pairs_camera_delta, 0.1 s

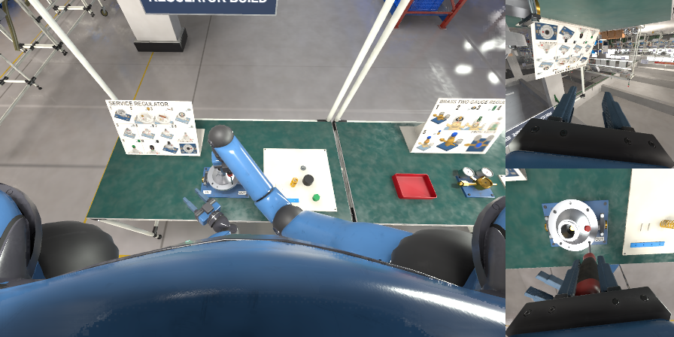R -95 8 780, 0 45 89, 99 -11 5, 30. L -251 115 801, -75 -60 27, -64 56 -53, 49. Base. Camera 942, 0 -45 -89

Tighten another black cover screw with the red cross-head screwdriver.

R: position x=+0 y=+3 z=+5 rotation rx=+0.0 ry=+0.0 rz=+0.0 grip=-29 | L: position x=+0 y=+0 z=+0
